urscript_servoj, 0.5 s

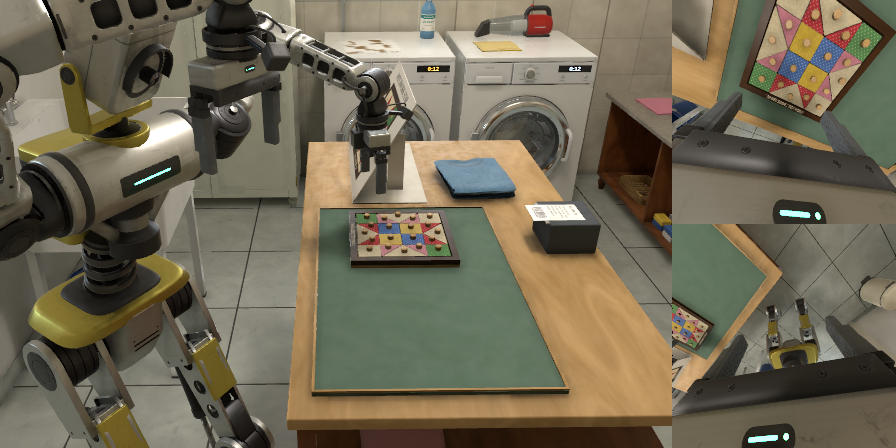R joints 150 14 -108 82 -33 99 -117, 340 -33 438, 0 0 -100, 0 -100 0, 110. L joints 49 127 -63 119 -74 72 -137, 206 519 158, 2 3 -100, 74 -67 -1, 110. Torso joints 397. Base. Camera 876 -600 743, -50 72 -48, 83 56 -1
servoj([2.6234, 0.2516, -1.8926, 1.4307, -0.5769, 1.7354, -2.0488]) # right
rq_move(0) # right
servoj([0.8637, 2.2225, -1.1052, 2.0792, -1.2928, 1.2516, -2.3840]) # left
rq_move(0) # left
set_torso([0.397])
set_base([0.000, 0.000, 0.0000])

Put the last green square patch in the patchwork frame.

servoj([0.8178, 2.1478, -0.8956, 2.0751, -1.2302, 1.3973, -2.2676]) # left
set_base([0.000, 0.000, 0.0001])
